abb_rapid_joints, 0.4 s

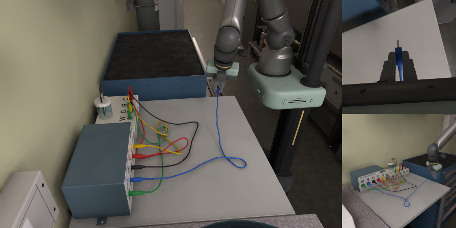R joints -6 27 45 117 146 -62 -4, 362 236 96, 0 -29 -96, -96 25 -8, 10. Torso joints 534. Camera 589 1093 587, -4 -82 -57, -100 7 -3
MoveAbsJ [-5.7,26.9,45.4,116.7,146.1,-62.5,-3.7], vmax, fine, tool0;
g_MoveTo 10.4;
Set_torso [534.1];

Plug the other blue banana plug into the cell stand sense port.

MoveAbsJ [-0.5,25.6,45.0,112.2,146.3,-50.5,-2.7], vmax, fine, tool0;
g_MoveTo 0.0;
